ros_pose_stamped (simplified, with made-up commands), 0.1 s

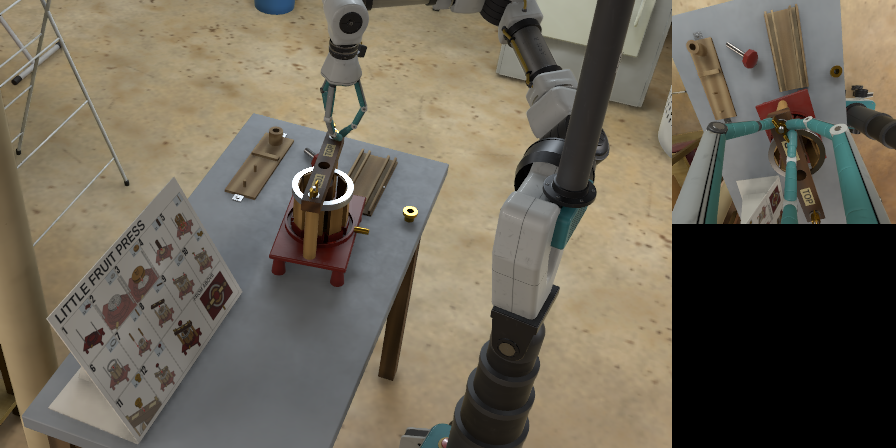R 534 -186 242, 1 -1 -100, -86 51 -1, 17, tips 0 -19 198, 10 4 198, 1 14 197. Base. Camera -193 1241 1378, 33 -67 -66, -87 -50 7
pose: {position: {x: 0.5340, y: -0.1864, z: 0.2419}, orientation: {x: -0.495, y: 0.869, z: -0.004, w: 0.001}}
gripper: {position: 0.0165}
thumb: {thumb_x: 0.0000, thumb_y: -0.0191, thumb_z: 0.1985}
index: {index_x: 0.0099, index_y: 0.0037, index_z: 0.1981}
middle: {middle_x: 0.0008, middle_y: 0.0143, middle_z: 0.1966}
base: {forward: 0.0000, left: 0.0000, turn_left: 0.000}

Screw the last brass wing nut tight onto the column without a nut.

pose: {position: {x: 0.5376, y: -0.1860, z: 0.2427}, orientation: {x: -0.367, y: 0.930, z: -0.003, w: 0.003}}
gripper: {position: 0.0029}
thumb: {thumb_x: 0.0000, thumb_y: -0.0144, thumb_z: 0.1973}
index: {index_x: 0.0014, index_y: 0.0007, index_z: 0.1959}
middle: {middle_x: -0.0040, middle_y: 0.0022, middle_z: 0.1959}
base: {forward: 0.0000, left: 0.0001, turn_left: 0.000}
